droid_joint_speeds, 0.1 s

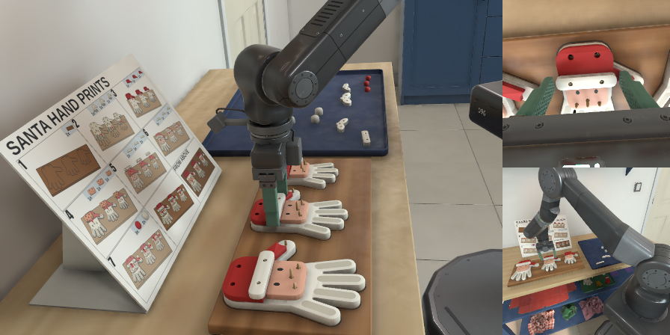R joints -18 63 60 0 57 41, 686 133 54, 0 0 -100, -40 -92 0, 86. Torso joints 455. Base. Camera 837 841 497, -14 -88 -46, -97 21 -10

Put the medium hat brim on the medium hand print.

[0.00, 0.01, -0.02, 0.00, 0.01, 0.00, 0.17, 0.000, 0.000, 0.000, 0.00]
